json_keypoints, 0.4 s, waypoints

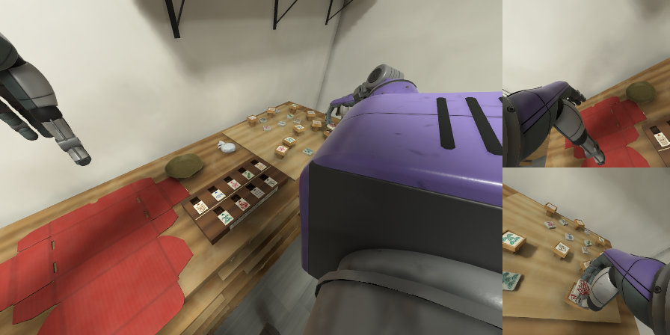R 272 -778 891, -1 0 -100, 88 -47 -1, 29, tips 15 24 124, 24 67 125, 7 67 125, -10 42 56. L 480 -64 1109, 0 0 -100, -100 0 0, 96, tips 15 12 123, 21 -106 124, 4 -106 125, -13 -107 122. Base. Head -52 43. Camera 158 -66 1240, 44 -58 -68, -79 -61 0
{"right": {"points": [272.8, -777.7, 1011.4, 250.7, -766.2, 891.5, 293.4, -789.2, 891.3], "thumb": [15.3, 23.9, 124.3], "index": [23.7, 67.4, 125.3], "middle": [6.6, 67.5, 125.1], "ring": [-10.2, 42.4, 56.2]}, "left": {"points": [480.2, -63.1, 1228.8, 422.2, -63.6, 1108.8, 538.2, -63.6, 1108.9], "thumb": [15.1, 12.0, 123.1], "index": [21.1, -105.7, 124.2], "middle": [4.0, -106.3, 125.3], "ring": [-12.5, -106.9, 121.6]}, "base": [0.0, 0.0, 0.000], "head": [-0.916, 0.754]}

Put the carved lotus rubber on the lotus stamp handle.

{"right": {"points": [270.3, -778.5, 994.0, 254.6, -770.5, 874.1, 284.5, -786.6, 873.9], "thumb": [17.2, 43.4, 119.3], "index": [22.4, 57.5, 123.0], "middle": [6.1, 58.6, 122.0], "ring": [-10.2, 41.5, 56.7]}, "left": {"points": [479.8, -63.4, 1229.4, 421.8, -63.4, 1109.4, 537.8, -63.4, 1109.4]}}
